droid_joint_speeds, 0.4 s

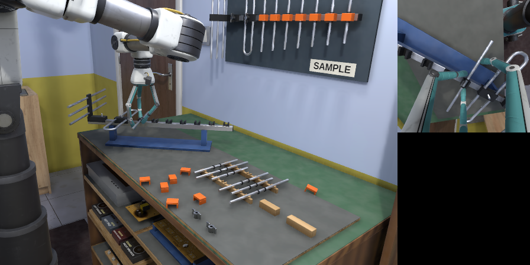R joints 73 8 -94 100 72 -87 -43, 471 136 103, 0 1 -100, -71 70 0, 62, tips 0 5 194, 47 24 200, -48 26 200. Torso joints 485. Base. Camera -85 -903 453, 59 75 -32, 79 -61 2

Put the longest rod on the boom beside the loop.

[0.00, 0.00, 0.00, 0.00, 0.00, 0.00, 0.00, 0.65, 0.000, -0.021, 0.010, 0.003, 0.002, 0.000, -0.002, 0.000, 0.000, 0.000, 0.000, 0.000, 0.000]
